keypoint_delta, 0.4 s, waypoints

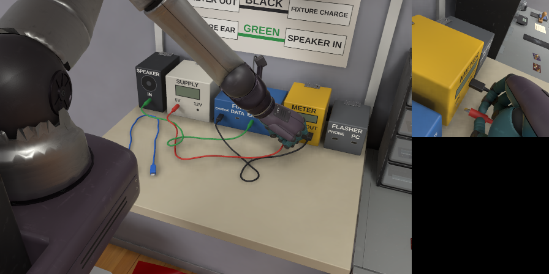R 205 553 823, 12 93 35, 95 0 -32, 0, tips 18 35 106, 19 56 108, 7 45 63, -10 43 55, -22 42 50. Base. Camera 579, 1 55 83, 100 -1 0

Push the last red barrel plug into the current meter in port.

R504500509503498505503498504t501507497i501493496m500500500r500499500l500500500 B500500500
